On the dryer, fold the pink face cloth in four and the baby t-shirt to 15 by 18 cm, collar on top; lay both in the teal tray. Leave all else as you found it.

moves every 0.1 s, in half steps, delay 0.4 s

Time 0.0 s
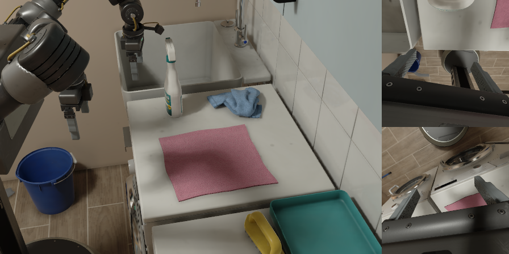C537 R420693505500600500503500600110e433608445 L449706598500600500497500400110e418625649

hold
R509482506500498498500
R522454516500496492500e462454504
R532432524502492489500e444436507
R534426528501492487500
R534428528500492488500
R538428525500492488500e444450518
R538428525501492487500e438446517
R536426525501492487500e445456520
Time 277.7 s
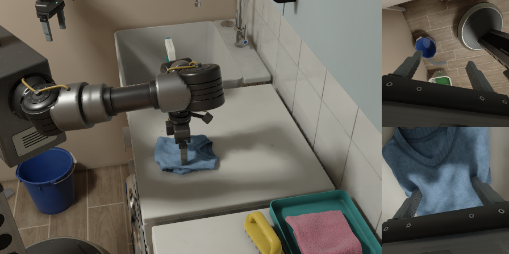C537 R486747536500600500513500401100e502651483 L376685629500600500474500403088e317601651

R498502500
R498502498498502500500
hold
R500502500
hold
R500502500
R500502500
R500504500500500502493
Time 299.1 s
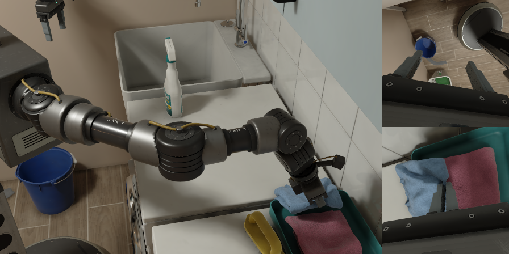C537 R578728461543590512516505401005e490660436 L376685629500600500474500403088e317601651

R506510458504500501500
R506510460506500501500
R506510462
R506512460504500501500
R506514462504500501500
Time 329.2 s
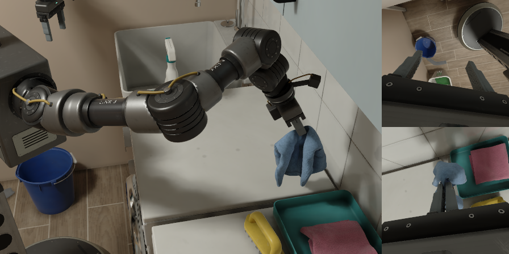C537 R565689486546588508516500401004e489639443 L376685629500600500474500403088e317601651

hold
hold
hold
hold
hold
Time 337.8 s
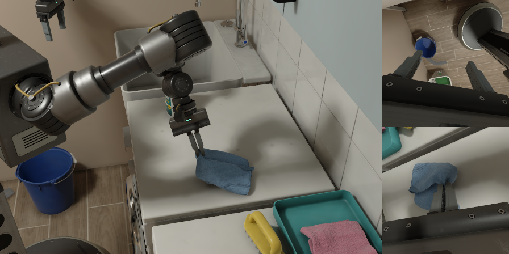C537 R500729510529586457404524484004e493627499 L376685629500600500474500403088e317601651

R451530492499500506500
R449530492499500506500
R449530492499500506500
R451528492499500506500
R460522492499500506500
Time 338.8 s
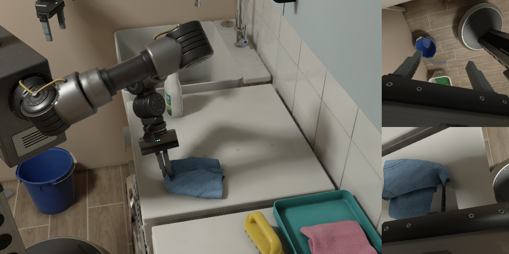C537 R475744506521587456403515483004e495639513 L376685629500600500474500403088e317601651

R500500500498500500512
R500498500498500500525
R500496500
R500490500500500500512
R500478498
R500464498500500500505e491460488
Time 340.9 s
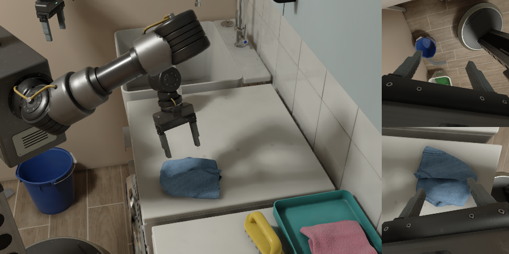C537 R489722510521593469415502448084e492621487 L376685629500600500474500403088e317601651

R530480508503466505505
R528480508503466504500
R526482509503466504504
R522482508503466505500
R522484506503466505505
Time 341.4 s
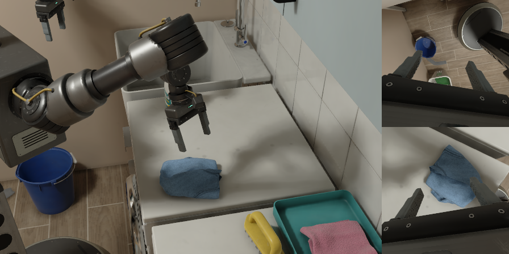C537 R498716512524595478435499424094e490619476 L376685629500600500474500403088e317601651

R520486506503466505500
R518488507503468505500e494502473
R511492504501474504500
R507494503500480502500
hold
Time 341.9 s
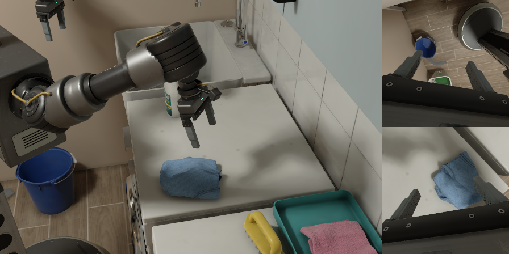C537 R505711514525596488461499408108e489620467 L376685629500600500474500403088e317601651

R502500502502496500500
hold
R500500500500500500500
hold
R498500502
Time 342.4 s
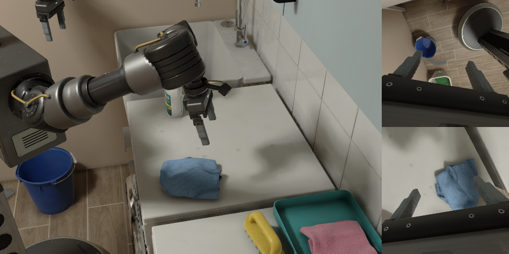C537 R508709515524597495481499402108e489620462 L376685629500600500474500403088e317601651

L500500500 B500500498
R500500502 L504500499 B500500497
R500500502 L506500499500502500500 B500500495
R501500506500498500500 L506500499 B500500494
R500500508 L504500499 B500500492
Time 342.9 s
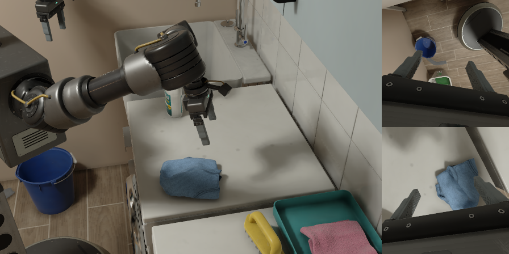C537 R508709515524597495481500402108e489621462 L376685629500600500474500403088e317601651

R500498512500498500500 L504500499 B500500491
R499498515500498500500 L504500497500502500500 B500500490
R500500518500496500500 L504500497 B500500489
R500500520500496500500 L504500499 B500500488
R502500522500496500500 L504500499 B500500487
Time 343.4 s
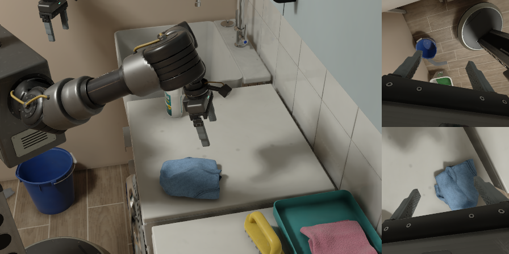C537 R508709514524597495480500402108e488620461 L379685629500600500472500404088e321601651

R501500526500494500500 L504500499500502500500 B500500486
R500500529500494500500 B500500485
R500500531500494500500 L504500499 B500500484
R503500532500494500500 L504500497 B500500483
R503500532500494500500 L504500497 B500500481
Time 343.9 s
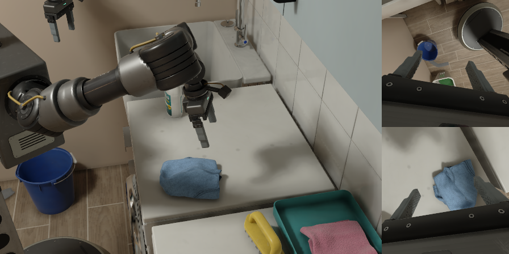C537 R508709512524597494479499402108e486619460 L384685627500600500467500406088e327601652

R501498535502494500500 L504500497500502500500 B500500480
R502498538502494500500 L504498499 B500500480
R501500543500492500500 L504498499 B500500479
R501500545500492500500e503490542 L502500500 B500500479
R501500545500492500500 L502502500 B500500478
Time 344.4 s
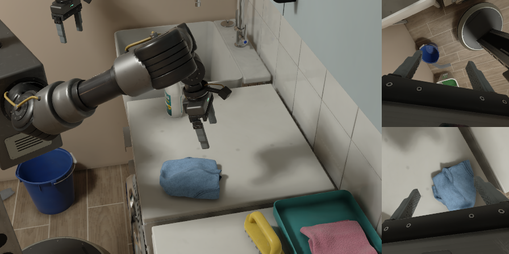C537 R507709511523597494479499402108e484618459 L391686625500600500461500408088e336600653

R503500546500492500500 L502500500 B500500477
R503500546500490500500 L502500498500502500500 B500500476
R502500549500490500500 L504498497 B500500475
R502500549502490500500 B500500476
R503498553502490500500 B500500475
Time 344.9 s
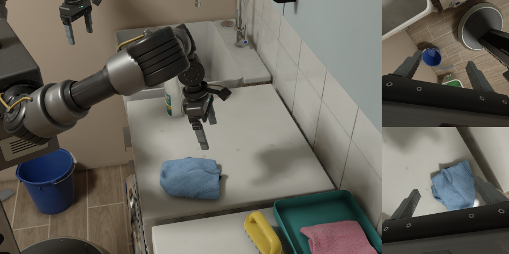C537 R507709510523597494478499403108e480617459 L400686621500600500453500412088e347600654

R501498555500490500500 B500500475
R501500555500490500500 L500500500 B500500474
R503500555500490500500 B500500474
R503500555500490500500e500496547 L502500498 B500500474
R503500555500490500500e500496549 B500500474
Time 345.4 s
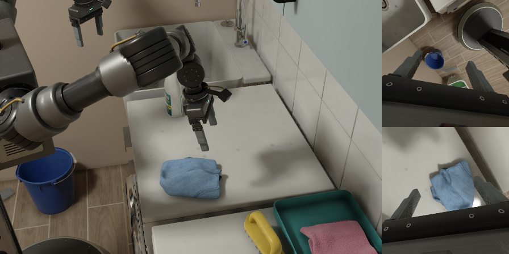C537 R507709509523597494478500403108e476617459 L409685616500600500445500417088e359600653

R503500555500490500500e501498547 B500500474
R502498557502490500500 B500500474
R502500557502490500500 B500500475
R503500556500490500500 B500500474
R503500555500490500500 B500500474
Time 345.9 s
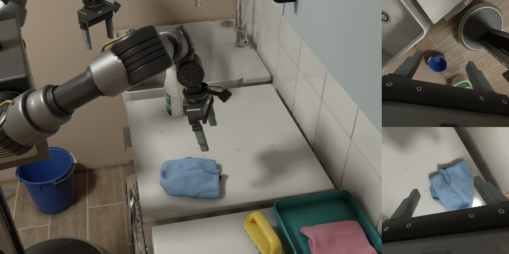C537 R507709508523597494477499403108e471616460 L418685610500600500437500422088e372600652

R503500555500490500500 B500500475
R503500555500490500500 L498500500 B500500476
R503500555500490500500 B500500476
R503498555500490498500 L498500502 B500500476
R503498553502490498500 B500500477
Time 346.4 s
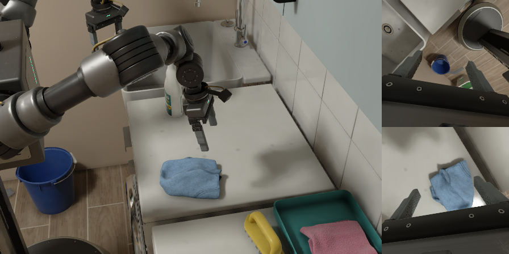C537 R507709508523597494477499403108e467617461 L426685603500600500430500429088e384600649

R500500551502490500500 B500500477
R502500549500490500500e497500544 L498500500 B500500478
R502500549500490500500 B500500479
R502500549500490500500 L496500503500498500500 B500500480
R501500547500492500500 B500500480
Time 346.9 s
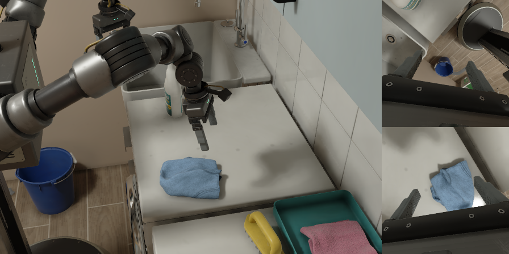C537 R507709509523597494477499403108e462619463 L433685597500600500424500435088e395600646

R503500544500492500500 L498500502 B500500481
R503500542500492500500 L498500502 B500500483
R502500540500492500500 L496500503 B500500484
R502498538500494500500 L496498503 B500500484
R501498536502494500500 L496498503500498500500 B500500485
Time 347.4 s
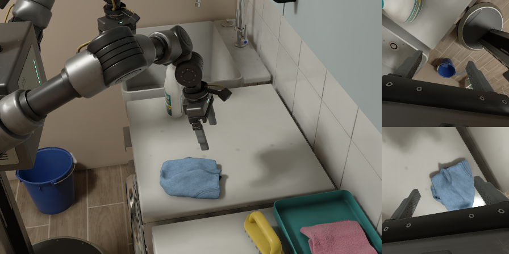C537 R507709510523597494478499402108e458620466 L438686591500600500420500440088e404600643

R501500535502494500500 L498500502 B500500486
R500500531500494498500 L498500502 B500500488
R500500531500494498500 L497500505 B500500489
R502500528500494500500 L495500505500498500500 B500500491
R501500524 L497500505 B500500492
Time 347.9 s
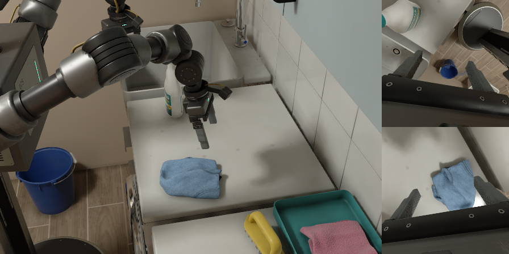C537 R507709511523597494478499402108e455621468 L441685586500600500417500445088e411600640

R501500522500496500500 L498500502 B500500493
R502500518 L498500502 B500500494
R501500514500496500500 L496500503 B500500495
R500498512 L497500505500498500500 B500500496
R498498511500498500500 L497500505
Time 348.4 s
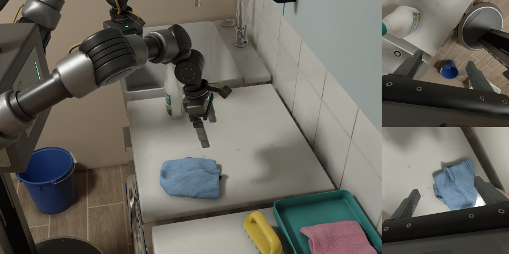C537 R507709512523597495479500402108e452623471 L443685584500600500415500447088e414601639

R500500510 L497500505
R500500508500498500500 L496500503500498500500
R499500506 L496500503
hold
hold
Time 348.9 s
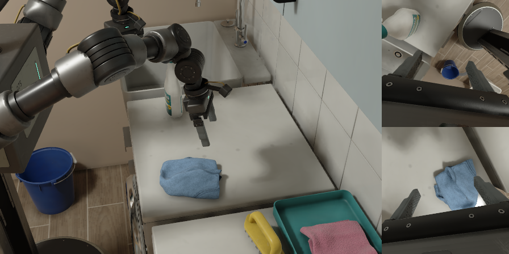C537 R508709514523597495480499402108e451623472 L444686583500600500415500448088e416601639

hold
R509506494500494500500 L511506485500504498500
R518512490500488500500 L525514470498506498497
R529520484500482500500 L540520455497510496500
R535524483500480500500 L548524445497512495500
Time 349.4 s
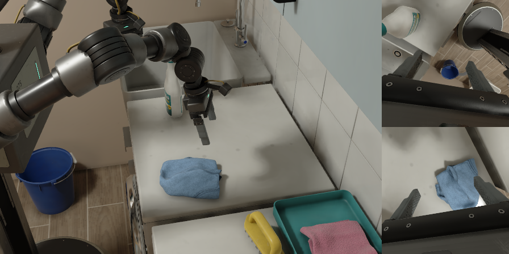C537 R507709515523597495481499402108e451624474 L443686584500600500415500447088e415601640

R537526482500478500500 L549526443497514495497
R535524483500476500500e517534484 L549526443495512495496
R535524481502476500500 L549526443495512495500
R537524480502478500500 L549526443497512495500e542510448
R537524480500478500500e515536493 L549526441497514495500e540512447
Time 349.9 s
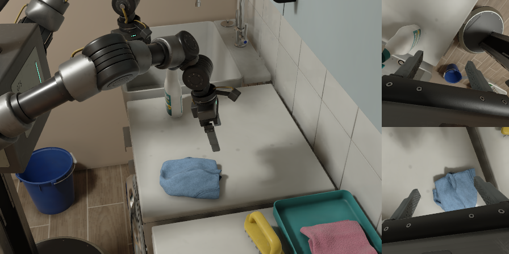C537 R514713512523597498495499400108e453627472 L451690574502600498412501453083e424602633

R535524481500476500500e515542495 L549526441495514495497e539516451
R535524483500476500500 L549526443495512495500
R533524483500478500500 L548524447497512495500
R528520486500482500500e509532504 L538520455497510495500
R520512490500488500500e507528503 L528514466497508495500
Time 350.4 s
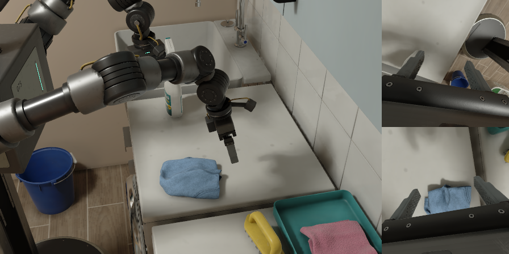C537 R523720507523597503516500401108e457635469 L464697559506600495407503464078e436605619

R509506494500494500500 L515506483
R502502500
hold
hold
R497500495502490498495 L512506491498502500497
